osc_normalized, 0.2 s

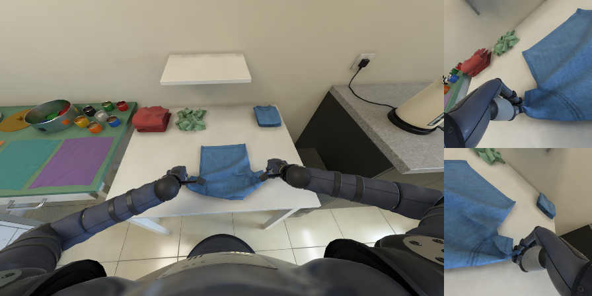R 419 -243 31, 0 0 -100, 100 0 0, 0, tips 15 41 124, 22 51 126, 5 41 122, -12 47 122, -28 49 109. L 411 142 29, 0 0 -100, -100 -8 0, 0, tips 14 -43 125, 22 -52 126, 5 -48 124, -13 -47 121, -28 -49 109. Base. Camera 124 -5 651, 60 -4 -80, -7 -100 0

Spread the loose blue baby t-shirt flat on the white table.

[0.012, 0.004, -0.035, 0.000, 0.000, 0.000, 1.00, 0.000, 0.000, 0.000, 0.000, 0.000, 0.000, 0.000, 0.000, 0.000, 0.000, 0.000, 0.000, 0.000, 0.000, 0.000, 0.023, 0.000, -0.028, 0.000, 0.000, 0.000, 0.99, 0.000, 0.000, 0.000, 0.000, 0.000, 0.000, 0.000, 0.000, 0.000, 0.000, 0.000, 0.000, 0.000, 0.000, 0.000, 0.000, 0.000, 0.000]
